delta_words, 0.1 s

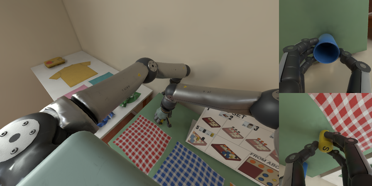R 149 627 347, -2 100 9, -98 0 -22, 30, tips 0 -24 144, 23 6 146, 0 23 147, -23 6 146. L 235 617 521, -1 100 -1, -45 0 89, 50, tips 0 36 145, 23 -24 146, 0 -32 146, -23 -21 146. Base. Head 32 46. Camera 680, 0 72 69, 100 0 0

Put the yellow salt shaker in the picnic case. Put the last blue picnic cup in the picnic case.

R up 1 close 15t500508498i500499499m500494499r500495498 L up 1 tipaway 0 close 15t500487498i500509498m500507499r500507498 B500500500 E499500
